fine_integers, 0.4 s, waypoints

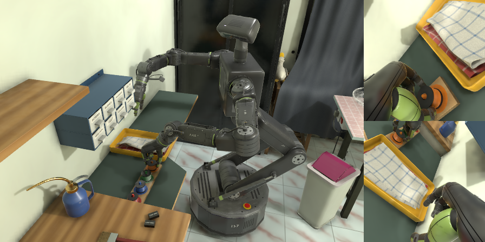R 540 42 851, 13 -4 -99, 29 96 0, 36, tips 15 12 124, 15 82 125, 6 44 74, -10 40 66, -21 39 60. L 457 364 764, 6 16 -99, -92 38 0, 23, tips 15 -20 124, 15 -72 125, 7 -45 62, -10 -43 56, -22 -41 51. Base. Camera 352 1298 1574, -3 -85 -53, -100 3 0
54041,4238,85147,4476,29710,-249,3626,1450,1162,12448,1503,8210,12509,635,4366,7410,-990,4010,6597,-2147,3920,5954,45748,36412,76370,-16673,24900,1468,2303,1502,-2025,12418,1485,-7167,12526,678,-4490,6242,-1032,-4255,5603,-2173,-4140,5096,0,0,0

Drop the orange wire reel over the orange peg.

54042,4260,85146,4474,29706,-247,3607,1455,1162,12449,1505,8229,12510,633,4363,7415,-996,4008,6546,-2076,3930,5886,45417,36540,79736,-16599,24936,1470,3769,1498,-1038,12423,1494,-8288,12532,678,-4390,6792,-1032,-4205,5953,-2173,-4090,5396,4,-12,1
